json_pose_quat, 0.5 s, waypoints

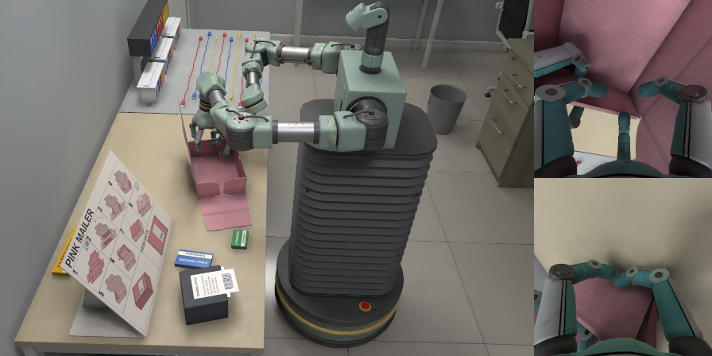R 508 -58 3, 52 11 -85, -78 48 -41, 15, tips 0 -20 131, -3 -4 128, -19 12 132. L 561 -3 68, 15 10 -98, 26 95 14, 45, tips 0 32 132, 27 -16 132, -25 -12 126. Base. Camera 339 1412 1105, 0 -77 -64, -100 -2 3
{"right": {"position": [0.508, -0.058, 0.003], "rotation": [0.261, -0.503, 0.819, -0.093], "gripper": 0.015, "thumb": [0.000, -0.020, 0.131], "index": [-0.003, -0.004, 0.128], "middle": [-0.019, 0.012, 0.132]}, "left": {"position": [0.561, -0.003, 0.068], "rotation": [0.067, 0.138, 0.986, 0.062], "gripper": 0.045, "thumb": [0.000, 0.032, 0.132], "index": [0.027, -0.016, 0.132], "middle": [-0.025, -0.012, 0.126]}, "base": [0.000, 0.000, 0.000]}

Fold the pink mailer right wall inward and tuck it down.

{"right": {"position": [0.508, -0.058, 0.002], "rotation": [0.260, -0.503, 0.819, -0.093], "gripper": 0.000, "thumb": [0.000, -0.009, 0.126], "index": [-0.015, -0.006, 0.119], "middle": [-0.003, 0.002, 0.121]}, "left": {"position": [0.558, 0.000, 0.043], "rotation": [0.055, 0.138, 0.987, 0.069], "gripper": 0.051, "thumb": [0.000, 0.031, 0.132], "index": [0.028, -0.016, 0.132], "middle": [-0.031, -0.021, 0.139]}}
